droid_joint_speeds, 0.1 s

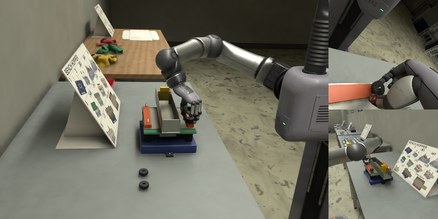R joints 112 40 75 95 -37 -84 -85, 414 -43 109, 0 -1 -100, -71 71 -1, 13, tips 12 21 104, 12 57 106, 6 36 62, -9 34 56. Torso joints 635. Base. Camera 617 876 522, -12 -92 -38, -99 11 4

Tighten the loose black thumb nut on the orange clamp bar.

[0.58, 0.57, -0.49, 0.92, -0.63, 1.38, 2.18, 1.00, 0.017, 0.174, -0.079, 0.035, -0.165, -0.093, 0.000, 0.000, -0.021, 0.000, 0.000, -0.021, 0.001, 0.000, 0.000, 0.00]
